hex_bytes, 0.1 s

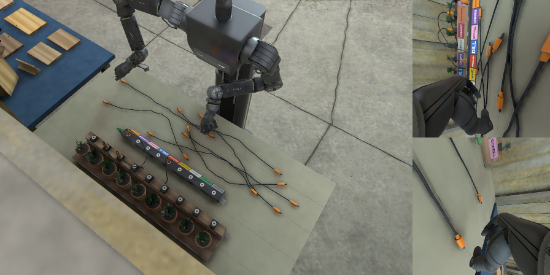R -480 1264 1126, -49 80 35, -62 -4 -79, 14, tips 14 21 90, 14 58 92, 5 37 62, -8 34 56, -18 33 50. L 27 1269 761, 39 77 -51, 79 0 61, 15, tips 14 -20 90, 14 -59 91, 5 -36 62, -8 -34 55, -18 -33 50. Base. Camera 1314, 0 87 50, 100 0 0

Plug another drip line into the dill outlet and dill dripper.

81D7F88268017EA7F3D09800800800800800800800800800800800800800800800810801819800800800D05800800800800800800800800800800800800800800800800800800
